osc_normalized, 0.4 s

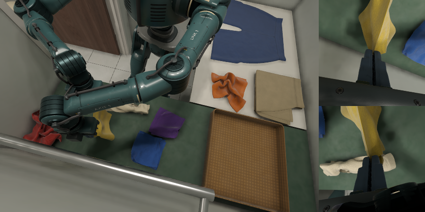R 495 -13 982, 16 8 -98, 45 -89 0, 2. L 601 42 980, 9 5 -99, -46 89 1, 2. Base. Camera 572 290 1530, -33 -13 -93, -48 88 5

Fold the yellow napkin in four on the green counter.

[0.000, 0.000, 0.000, 0.000, 0.000, 0.000, 1.00, 0.000, 0.000, 0.000, 0.000, 0.000, 0.000, 1.00, -0.336, -0.069, 0.000]
